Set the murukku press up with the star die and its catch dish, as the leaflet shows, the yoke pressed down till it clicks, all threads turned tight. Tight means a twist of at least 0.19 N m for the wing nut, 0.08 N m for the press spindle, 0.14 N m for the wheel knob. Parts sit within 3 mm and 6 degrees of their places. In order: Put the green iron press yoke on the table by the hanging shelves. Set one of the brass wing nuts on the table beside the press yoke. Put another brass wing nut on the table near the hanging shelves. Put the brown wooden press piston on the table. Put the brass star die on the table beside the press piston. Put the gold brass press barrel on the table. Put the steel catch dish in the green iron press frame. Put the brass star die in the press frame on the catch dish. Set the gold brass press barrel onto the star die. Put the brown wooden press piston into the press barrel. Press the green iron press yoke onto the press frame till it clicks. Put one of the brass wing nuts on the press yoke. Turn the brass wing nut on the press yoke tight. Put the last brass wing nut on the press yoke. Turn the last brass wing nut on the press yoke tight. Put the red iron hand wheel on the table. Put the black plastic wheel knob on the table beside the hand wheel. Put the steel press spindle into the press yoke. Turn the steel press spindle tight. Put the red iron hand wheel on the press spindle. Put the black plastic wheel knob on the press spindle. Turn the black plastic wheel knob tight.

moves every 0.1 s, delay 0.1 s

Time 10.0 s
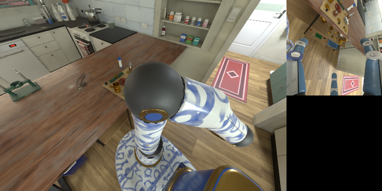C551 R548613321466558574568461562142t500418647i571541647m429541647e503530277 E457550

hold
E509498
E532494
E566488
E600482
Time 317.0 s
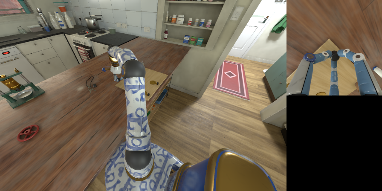C546 R447621417492598517522485596019t500485645i516509646m484509646e489553334 E442546

R500495500
hold
hold
R495488497
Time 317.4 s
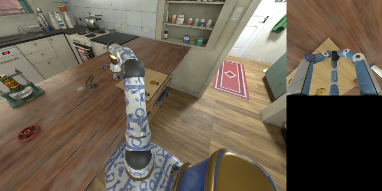C546 R447619417492598517522485596019t500485645i516509646m484509646e488553334 E442546

R488477494501499500500e497497497
R475474486502497500500
R464479478503495501500t500514493m521490488
R453485470505493502500
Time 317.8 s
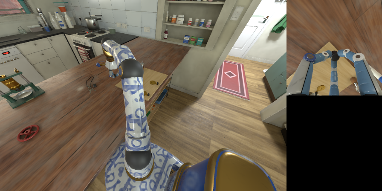C546 R440611413491598518520484597019t500485645i516509646m484509646e487552332 E442546

R448490466506492504500
R446495463507491505500
R447498463507490505500
R448501461506489504500e492492484
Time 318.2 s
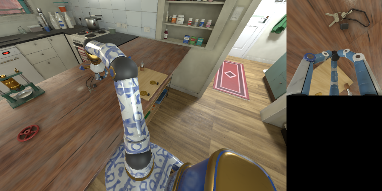C546 R418608399484595526509475596019t500485645i516509646m484509646e482545323 E442546

R448502461504488503500
R450503461501488502500
R450504460500488502500
R451506459500488501500
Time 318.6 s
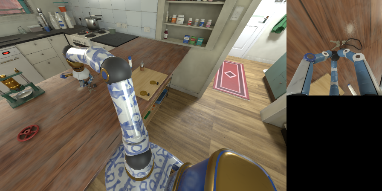C546 R396608383476593527493471595019t500485645i516509646m484509646e477543318 E442546

R451507458500488501500
R451508458498488500500
R452509457496488499500e472515507
R453510457495488497500e467519508
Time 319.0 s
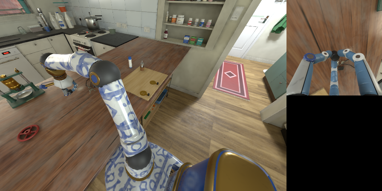C546 R375611366472594521477472593019t500485645i516509646m484509646e468546317 E442546

R454512456495489496500e462523506
R455515456495490495500
R457518456496491495500
R461523458497493497500
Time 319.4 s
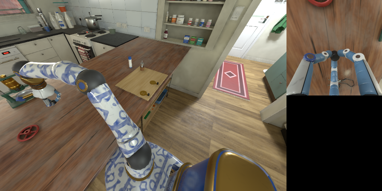C546 R356617347476597510461481590019t500485645i516509646m484509646e452555319 E442546

R467527463498495499500
R478529475499497500500
R488526486
R495516494
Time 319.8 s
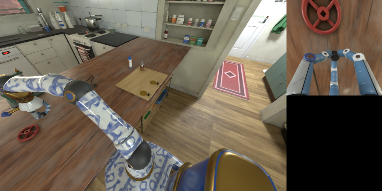C546 R344629334478597506455484588019t500485645i516509646m484509646e438564316 E442546

hold
Ri479488486
hold
R500500500
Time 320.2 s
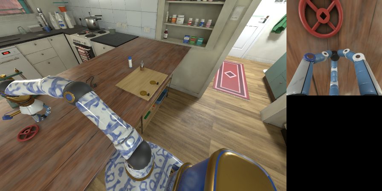C546 R343631332478597506455484588019t500485645i516509646m484509646e437565316 E442546

hold
hold
hold
R501505500501500501500
R501510500502500501500
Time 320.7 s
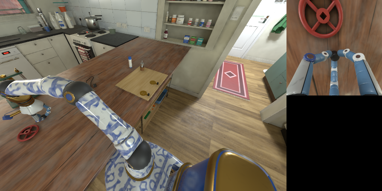C546 R343631332477597506455484588019t500485645i516509646m484509646e437565316 E442546

R501510500
R500508500
R500505500
Rt500513494m522491488
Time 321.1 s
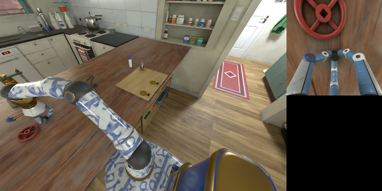C546 R343635332477597508455482588019t500485645i516509646m484509646e438565316 E442546

hold
hold
Rt500506497i488494494m511494494
Rt500499500i499500500m500499500
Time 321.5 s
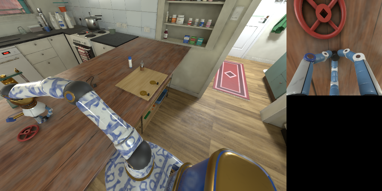C546 R343635332477597508455482588019t500485645i516509646m484510646e438565316 E442546

Ri500501500m499500500
Rt500498500i501500500m499500500
Rt500497500i501500499m499500499
Rt500496501i502500500m498501500
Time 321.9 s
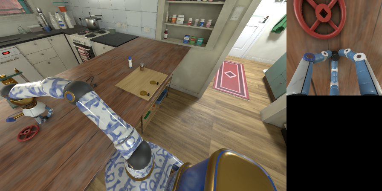C546 R343635332477597508455482588024t500484644i519511646m482511646e438565316 E442546

Rt500489501i506503499m493503500
Rt500487502i506503500m492503500
Rt500486502i503502500m492503500
Rt500487503m496502501
R500496499t500488504m501500501
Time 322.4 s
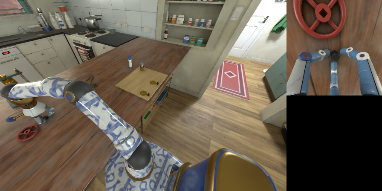C546 R343635333477597508455482588036t500477644i524513646m475514646e438565316 E442546

R500486499t500489504
R500477499
R500473500t500504500
R500479500t500507499
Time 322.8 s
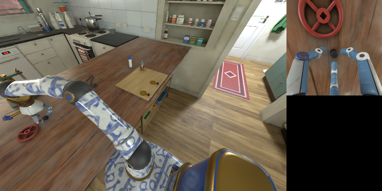C546 R343630332477597508455482588044t500465648i523513646m476514647e438564315 E442546

R500489500
Rt500504499
hold
hold
